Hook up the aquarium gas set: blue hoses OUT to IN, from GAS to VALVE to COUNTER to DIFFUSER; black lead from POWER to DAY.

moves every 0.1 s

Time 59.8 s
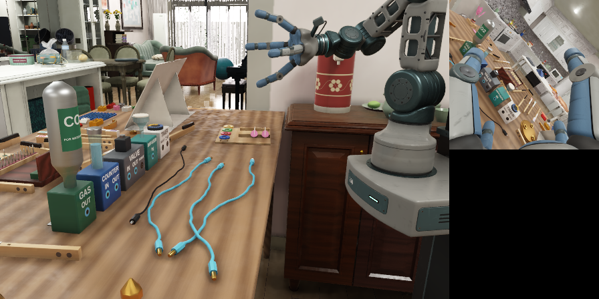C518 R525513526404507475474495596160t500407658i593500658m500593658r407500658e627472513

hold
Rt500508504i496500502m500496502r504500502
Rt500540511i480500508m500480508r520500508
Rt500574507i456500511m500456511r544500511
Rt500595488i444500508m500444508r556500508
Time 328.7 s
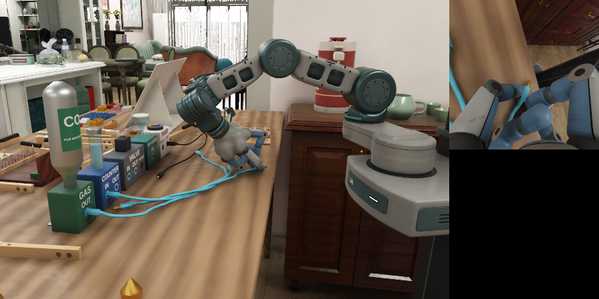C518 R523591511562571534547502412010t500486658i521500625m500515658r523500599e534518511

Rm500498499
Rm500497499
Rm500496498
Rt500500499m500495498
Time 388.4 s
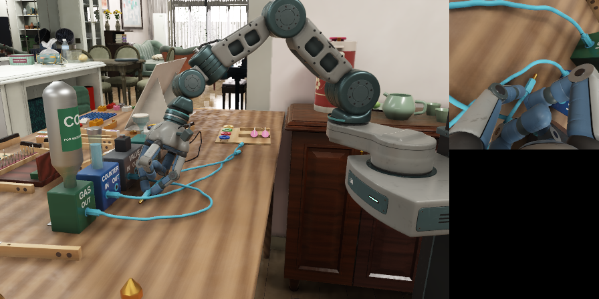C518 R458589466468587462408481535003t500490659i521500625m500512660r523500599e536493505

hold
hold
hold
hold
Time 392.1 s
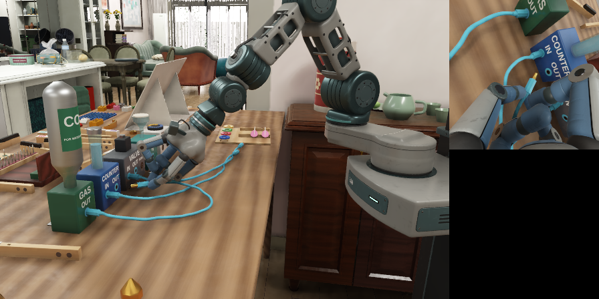C518 R460584462435575487475495597003t500491658i521500625m500513659r523500599e549484491

R494502495499516500500t500499499m500493498
R494502494499516500500m500490496
R494502494499516500500m500489495
R494503495499516500500t500503499m500487494
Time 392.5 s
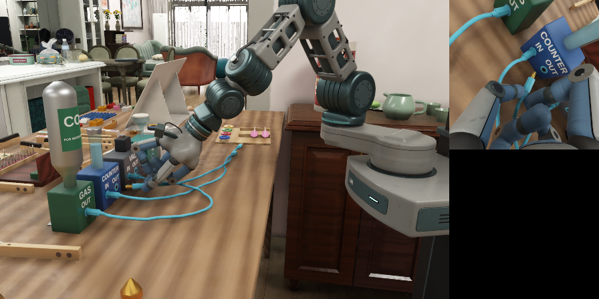C518 R457585460434575501497497600004t500488658i521500625m500511659r523500599e546486482

R494503495499516499500t500506498m500487493
R495502496498515499500t500508498m500488493
R496501496499513500500
R497501497499511500500
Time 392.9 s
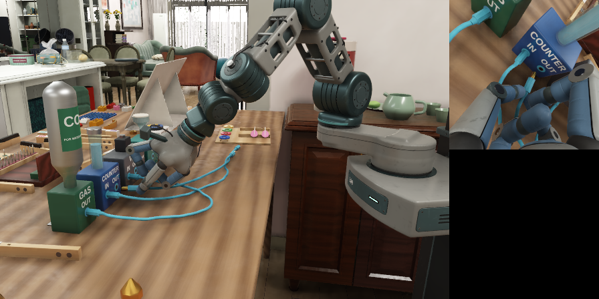C518 R455586458436576513519499598003t500490658i521500625m500512659r523500599e542489475

R498501498500507500500
R498501499500503500500
R499500500500501500500
hold
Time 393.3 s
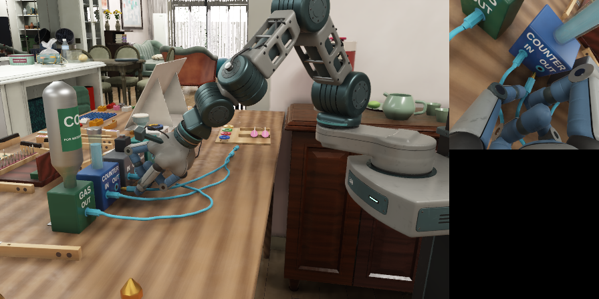C518 R454586458437576517525500597003t500490658i521500625m500512659r523500599e541490472

hold
R499500500
R498500501500501500500
R497500502500502500500
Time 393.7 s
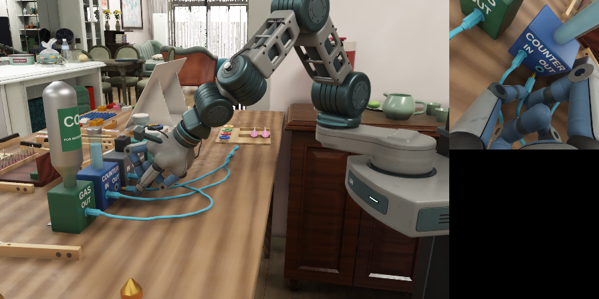C518 R454586458437576517526500597003t500490658i521500625m500512659r523500599e540490472

R497500502500502500500
R496500502500502500500
R496500502
R497500502500501500500
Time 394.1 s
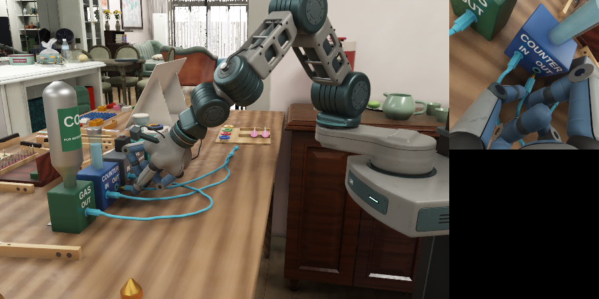C518 R452586459438576519528500596003t500490658i521500625m500512659r523500599e539490472

R498500501
hold
hold
hold
R500499499
